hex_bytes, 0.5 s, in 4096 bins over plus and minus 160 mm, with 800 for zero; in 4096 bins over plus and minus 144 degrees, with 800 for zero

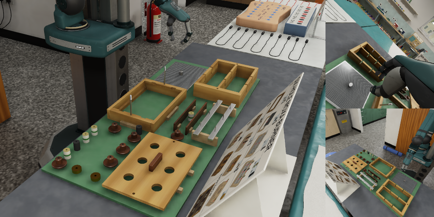R 71 485 1263, 0 100 0, 89 0 -45, 30, tips 15 24 124, 24 70 125, 6 69 125. Base. Camera 664, 2 53 85, 100 -3 0

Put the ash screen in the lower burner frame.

800800800800800800AF68008008008008008008008008005478017FD
